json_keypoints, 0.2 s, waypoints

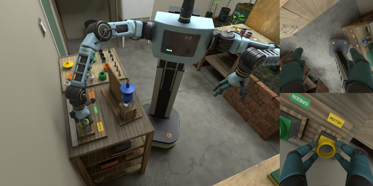R 556 -433 931, 5 -2 -100, 50 86 1, 44, tips 19 -30 131, 19 30 131, -19 30 131, -19 -30 130. L 340 278 1109, 0 0 -100, 0 -100 0, 112, tips 19 66 131, 19 -66 131, -19 -66 131, -19 66 131. Base. Camera 984 -88 1708, -67 -9 -74, -19 98 5
{"right": {"points": [550.6, -430.3, 1050.8, 540.4, -460.5, 930.7, 572.5, -405.1, 931.1], "thumb": [18.5, -30.3, 130.9], "index": [18.6, 30.0, 130.9], "middle": [-18.6, 30.1, 131.0], "ring": [-18.6, -30.0, 130.5]}, "left": {"points": [340.6, 277.6, 1229.1, 340.4, 211.9, 1109.0, 340.4, 343.6, 1109.1], "thumb": [18.6, 66.1, 131.0], "index": [18.6, -66.1, 131.0], "middle": [-18.6, -66.1, 131.0], "ring": [-18.6, 66.1, 131.0]}, "base": [0.0, 0.0, 0.000]}

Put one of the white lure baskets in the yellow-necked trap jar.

{"right": {"points": [525.0, -435.8, 1085.8, 519.7, -458.2, 965.8, 542.6, -418.7, 966.1], "thumb": [18.6, -24.8, 130.1], "index": [18.6, 21.5, 129.6], "middle": [-18.6, 21.9, 129.6], "ring": [-18.6, -22.6, 130.0]}, "base": [0.2, 0.1, 0.000]}
